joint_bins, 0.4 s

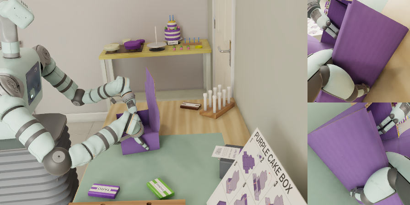R joints 42 37 -33 93 85 -72 -39, 535 -116 817, 37 -1 -93, 2 100 -1, 3, tips 7 29 103, 15 44 103, 4 47 104. L joints 30 22 -17 101 74 -89 -31, 509 108 820, 36 3 -93, -13 99 -2, 4, tips 11 -29 104, 17 -46 103, 3 -47 103. Torso joints 231. Base. Camera 552 -1316 1533, 2 92 -40, 100 -6 -8

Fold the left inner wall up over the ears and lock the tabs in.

127 129 128 134 120 129 141 0 127 123 132 128 131 130 128 129 129 137 131 129 120 143 124 120 0 128 128 128 128 128 128 128 128 128 128 128 128 128
